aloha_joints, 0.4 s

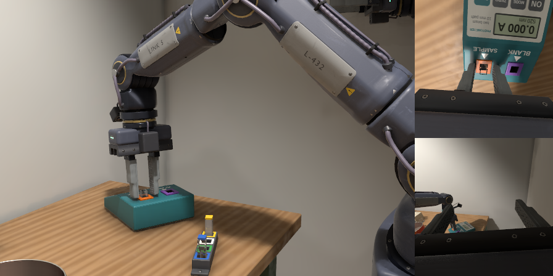R joints 34 -41 18 132 86 44 84, 371 -176 424, 90 43 -7, 43 -90 -5, 110. L joints -5 49 -5 67 -19 71 -12, 575 218 68, -10 4 -99, -37 -93 0, 31. Torso joints 456. Camera -22 853 350, 57 -80 -20, -82 -58 0
[-0.085, 0.862, -0.083, 1.170, -0.339, 1.244, -0.204, 0.28, 0.590, -0.712, 0.316, 2.299, 1.508, 0.766, 1.467, 1.00, 0.456]

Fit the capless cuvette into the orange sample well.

[-0.099, 0.818, -0.081, 1.156, -0.335, 1.306, -0.211, 0.64, 0.589, -0.713, 0.315, 2.300, 1.507, 0.766, 1.467, 1.00, 0.456]
